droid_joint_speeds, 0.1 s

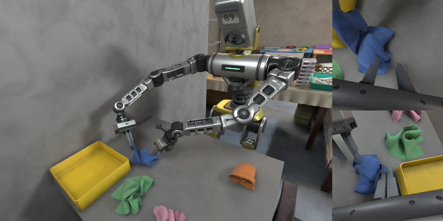R joints 77 38 -97 39 136 -63 -112, 607 -290 114, 21 58 -79, 96 3 28, 2. L joints 54 -15 -68 41 59 -48 -53, 510 -203 42, 20 -56 -80, -96 6 -28, 38. Torso joints 450. Base. Camera 943 330 637, -63 -63 -45, -68 73 -8

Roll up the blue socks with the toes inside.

[0.00, 0.00, 0.00, 0.00, 0.00, 0.00, 0.00, 0.97, 0.01, -0.19, 0.06, -0.42, 0.10, 0.14, -0.27, 0.65, 0.000, 0.000, 0.000, 0.00]
